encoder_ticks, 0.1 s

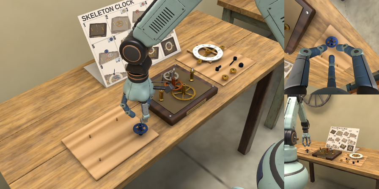R joints -11 24 110 -3 37 -72, 434 89 105, 0 0 -100, 9 100 0, 28, tips 0 -22 147, 19 11 147, -19 11 147. Torso joints 249. Base. Camera 60 620 758, 42 -62 -66, -84 -54 -3
1922,2317,3299,2020,2474,1229,28,0,-22,147,19,11,147,-19,11,147,249,0,0,2048

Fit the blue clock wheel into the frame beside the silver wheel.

1923,2328,3300,2019,2462,1229,29,0,-22,147,19,11,147,-19,11,147,249,0,0,2048
